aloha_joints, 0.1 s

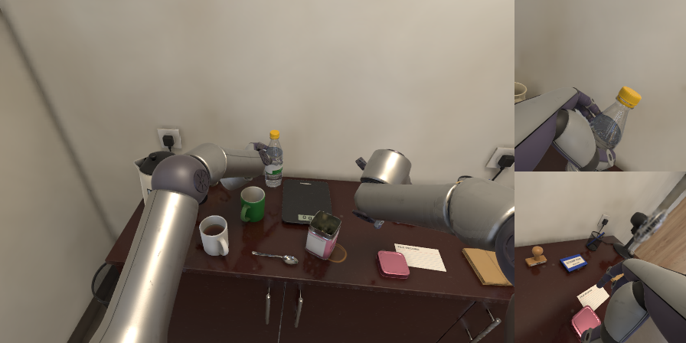R joints -23 47 92 -71 58 123, 640 -127 173, 8 4 -100, 60 -80 2, 45, tips 16 5 137, 27 97 138, 6 36 99, -11 31 88. L joints 2 57 68 21 -16 33, 818 259 160, 69 -57 -46, -64 -77 -1, 50, tips 16 -18 137, 25 -84 138, 6 -85 137, -15 -82 134. Camera 51 30 726, 73 28 -62, 35 -94 0
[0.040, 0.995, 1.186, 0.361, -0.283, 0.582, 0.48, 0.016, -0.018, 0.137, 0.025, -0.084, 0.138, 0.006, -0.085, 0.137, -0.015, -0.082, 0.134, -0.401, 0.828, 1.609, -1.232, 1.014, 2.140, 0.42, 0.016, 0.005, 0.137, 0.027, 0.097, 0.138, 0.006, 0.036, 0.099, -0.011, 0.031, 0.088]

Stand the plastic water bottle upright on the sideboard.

[0.061, 1.031, 1.127, 0.531, -0.298, 0.439, 0.34, 0.019, -0.045, 0.132, 0.026, -0.070, 0.135, 0.005, -0.075, 0.135, -0.018, -0.079, 0.133, -0.390, 0.838, 1.632, -1.249, 1.021, 2.215, 0.59, 0.016, -0.006, 0.137, 0.028, 0.110, 0.138, 0.005, 0.036, 0.098, -0.011, 0.031, 0.088]
